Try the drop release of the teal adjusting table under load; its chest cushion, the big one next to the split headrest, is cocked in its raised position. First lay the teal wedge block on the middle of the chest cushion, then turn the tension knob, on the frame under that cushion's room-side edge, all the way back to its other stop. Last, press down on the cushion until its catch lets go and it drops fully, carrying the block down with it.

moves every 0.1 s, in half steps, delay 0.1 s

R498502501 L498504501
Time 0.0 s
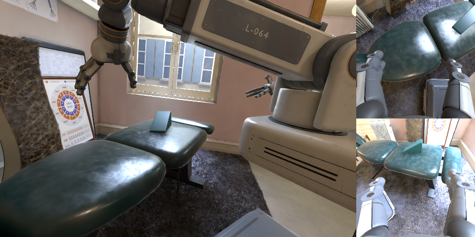C514 R618516520413548504505502600126t500425646i512574647m488574647e663487493 L450510376472580553580489559126t500575645i512426647m488426647e489469344

R482506498504496501500 L496502512500502500500
R458512494510488503500 L493500528502506499500
R424520489517476507500 L489496553504510499500
R394526482522468509500 L484492574505512502500
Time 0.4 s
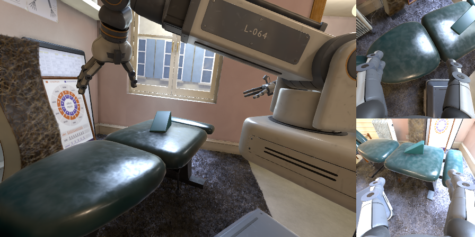C514 R613517519412547501500497600126t500425646i512574647m488574647e661488494 L450510380474580554582489557126t500575645i512426647m488426647e488469346

R379530475527464512500 L480488588506514504500
R375532470530462513500 L481488590508514504500
R377532463529462515500 L485486590508516504500
R379532458528464513500 L487488589508516504500
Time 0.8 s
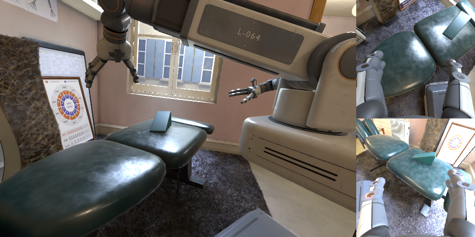C514 R589522513410541486475477594126t500425646i512574647m488574647e644495496 L447507398478577559587488548126t500575645i512426647m488426647e482468356

R383532450527466516500 L490488591508514504500
R385532445527466516500 L494488591507514502500
R389534438525468517500 L499488592505514502500
R394534434526468518500 L500488591507514502500
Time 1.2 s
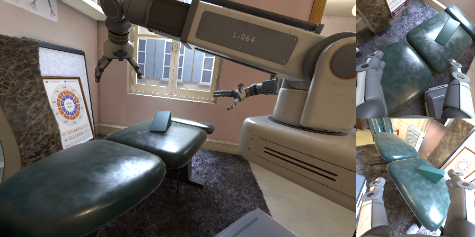C514 R565528502411535471457456579126t500425646i512574647m488574647e624503496 L446503417483574565592488538126t500575645i512426647m488426647e477466368

R396534429524468519500 L504488590507514502500
R401534423524468519500 L506488589507514502500
R405534417522470520500 L509488590507514502500
R410536413522472520500 L512488589507514502500
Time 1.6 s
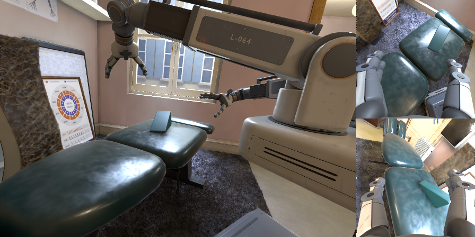C514 R544535486415529456448438559126t500425646i512574647m488574647e605511491 L447500435488571569595488528126t500575645i512426647m488426647e474465382

R412536408521472522500 L517488590507512502500
R417536404521472522500 L519488589507512502500
R425536401521472522500 L521490588507512502500
R430536398521474522500 L523490588506514500500
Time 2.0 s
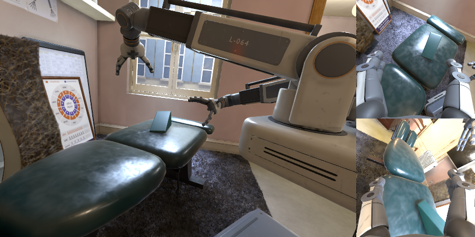C514 R527541467421524444450422538126t500425646i512574647m488574647e588519482 L451497454494568573598488519126t500575645i512426647m488426647e474463395

R437538393519474523500 L526490586508514499500
R442538389516474522500 L528488586508512499500
R447538387516476522500 L532490584506512500500
R453540385517476524500 L534488583506512500500
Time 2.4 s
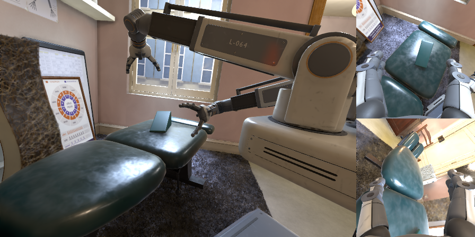C514 R513549441430520431459410516126t500425646i512574647m488574647e570529467 L459493474502564577599488508126t500575645i512426647m488426647e475462412

R459540383515476524500 L538490582506512500500
R464540381515476524500 L539490581506512500500
R472540380515478524500 L541490581506512500500
R479540380515478524500 L543490578506512498500
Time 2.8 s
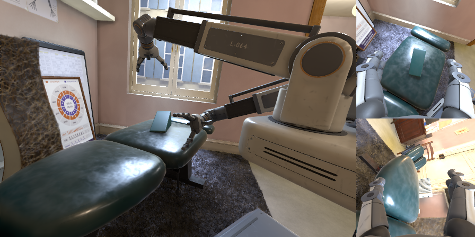C514 R507556420438516423473404501126t500425646i512574647m488574647e562535455 L466491488508561579599488500126t500575645i512426647m488426647e477461422

R485538391512480521500 L540492571506510498500
R489532408509482518500 L533494558506508498500
R493526432507486513500 L524496543504506499500
R495518451505490509500 L515498531502504499500
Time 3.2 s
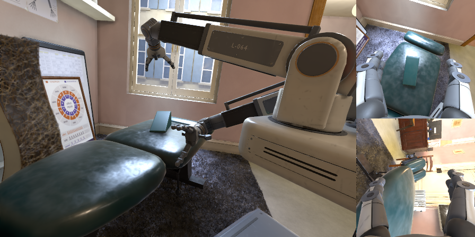C514 R504563398447514416488401491126t500425646i512574647m488574647e555542440 L475488502513558580599487493126t500575645i512426647m488426647e480460434

R496512470504494505500 L509500520502502499500
R498508488
hold
hold
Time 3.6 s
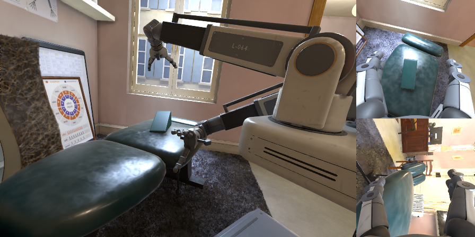C514 R504564393450514415492401488126t500425646i512574647m488574647e553544436 L477488505515558580599487492126t500575645i512426647m488426647e482460438

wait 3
R496506499 L494506500
hold
hold
L498506501
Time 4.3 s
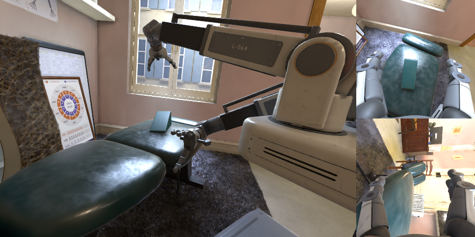C514 R504565393450514415492401488126t500425646i512574647m488574647e553545436 L476488505515558580599486492126t500575645i512426647m488426647e481460438

hold
hold
R498506501 L498506501
R498514501e512502498 L498514501e516498497
R498526501e510512499 L496526501e514510497
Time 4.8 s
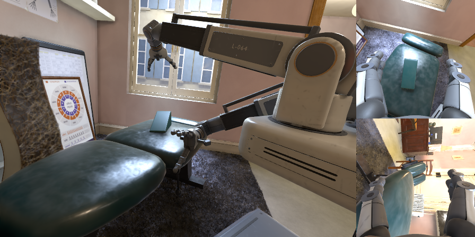C514 R504565393450514415492401488126t500425646i512574647m488574647e553545436 L476488505515558580599487492126t500575645i512426647m488426647e481461438

R498534501e512522498 L496536501e515520499
R498540501e512528498 L498542501e514526497
R498550501e512538498 L497550499e516534497
R498560501e510544499 L498558501e516542497
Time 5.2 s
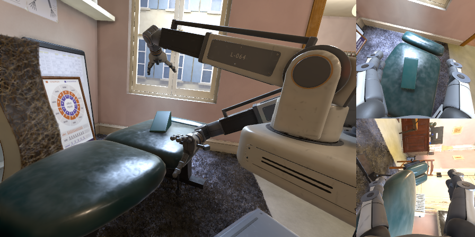C514 R504572393449514415492401488126t500425646i512574647m488574647e553553436 L476496505515558580599487492126t500575645i512426647m488426647e481469438

R498556501e510542499 L496558501e514540497
R498552501e510538499 L498554501e514538497
R498548501e509536497 L497550499e514534497
R500550500e512538498 L498552501e514534497
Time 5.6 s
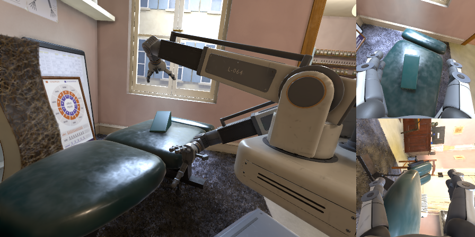C514 R504582393450514415492401488126t500425646i512574647m488574647e553562436 L476505505515558580599487492126t500575645i512426647m488426647e481477438

R500550500e512538498 L498550501e513534500
R498548501e509536497 L498548501e514532497
R498546501e510534499 L498548501e515532499
R498548501e510536499 L498550501e512534498
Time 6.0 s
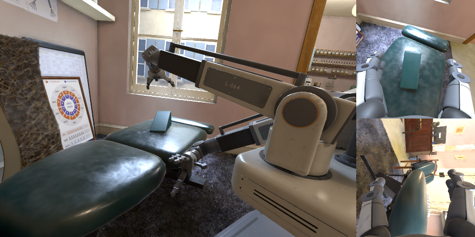C514 R504591393449514415492401488126t500425646i512574647m488574647e553571436 L476515505515558580599487492126t500575645i512426647m488426647e481487438

R498548501e509536497 L498548501e514532497
R498550501e509538497 L498548501e512534498
R497552499e509540497 L498552501e512536498
R499550498e509536497 L498552501e512536498
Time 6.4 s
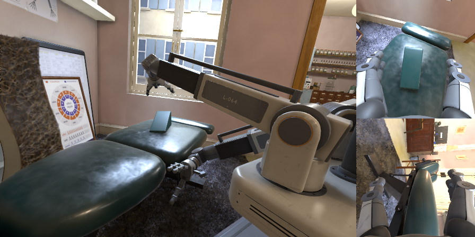C514 R504601393449514415492401488126t500425646i512574647m488574647e553581436 L476524505515558580599487492126t500575645i512426647m488426647e481496438

R500544500e510532499 L497546499e512530498
R500544500e510532499 L497546499e512530498
R498550501e508538499 L496550501e510534499
R498552501e508540499 L496552501e511536500
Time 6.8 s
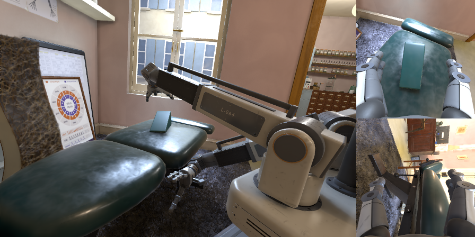C514 R504610393449514415492401488126t500425646i512574647m488574647e553590436 L476533505515558580599487492126t500575645i512426647m488426647e482506438

R498552501e508538499 L498552501e512536498
R498542501e508530497 L500542500e514526497
R498540501e508528499 L498542501e512526498
R500544500e510532499 L498546501e510530499
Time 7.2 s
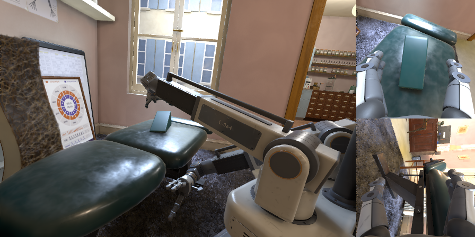C514 R504619393449514415492401488126t500425646i512574647m488574647e553599436 L476543505515558580599487492126t500575645i512426647m488426647e482515438

R500544500e510532499 L498546501e513530500
R500542500e508530497 L498542501e510526499
R498538501e508528497 L498538501e510524499
R498532501e508520497 L498532501e512518498
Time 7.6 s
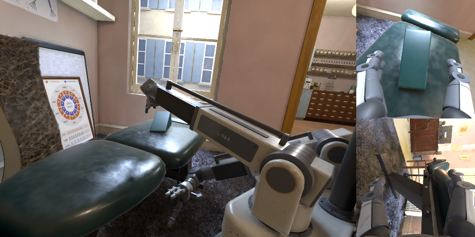C514 R504627393449514415492401488126t500425646i512574647m488574647e553607436 L476551505515558580599487492126t500575645i512426647m488426647e482523438

R498522501e508510497 L498522501e511506496
hold
hold
hold
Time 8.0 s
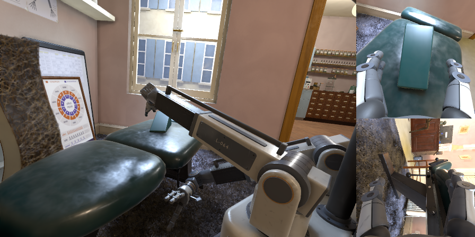C514 R504631393449514415492401488126t500425646i512574647m488574647e553611436 L476555505515558580599487492126t500575645i512426647m488426647e482527438

hold
R476506511502512499500 L504522518506506500500
R452508526501524497500 L510540539511510500500
R431510539503534497500 L514554559510510499500
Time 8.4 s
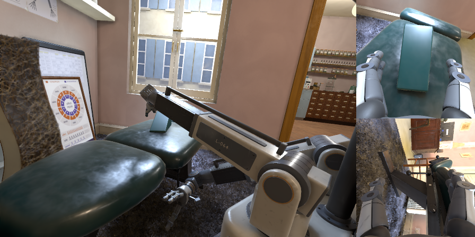C514 R501632395445515418491401488126t500425646i512574647m488574647e553611436 L477557508517555581598487489126t500575645i512426647m488426647e481529439

R425512546504538499500 L515556567508508499500
R431510546504536499500 L511552566
R441506544502532499500 L509546556
R453504536502524499500 L506534542
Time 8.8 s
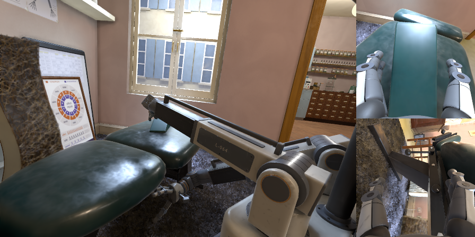C514 R486633404427517433487401489126t500425646i512574647m488574647e550612436 L480567521521552583598487483126t500575645i512426647m488426647e481539449

R464502525500518500500 L504528530
R479502514500510500500 L502516516
hold
hold
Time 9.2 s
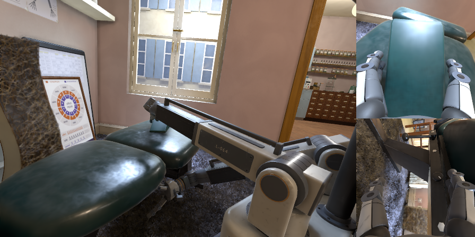C514 R480633409421517442486401490126t500425646i512574647m488574647e547611436 L481571526521552583598487484126t500575645i512426647m488426647e482543455

hold
R500504500
hold
R500504500
hold
R500506500
hold
R500504500
Lt500496500i500504500m500504500
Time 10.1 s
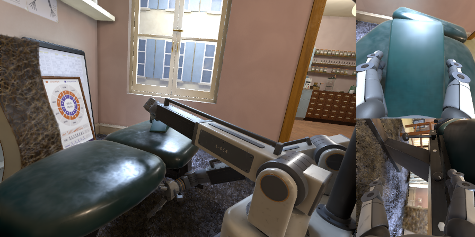C514 R480633409421517442486401490126t500425646i512574647m488574647e548612436 L481571526521552583598487484126t500575645i512426647m488426647e482544455

Lt500488500i500512500m500512500
Lt500488500i500512500m500512500
Lt500490500i500511500m500511500
Lt500493500i500511500m500511500
Lt500494500i500511500m500511500
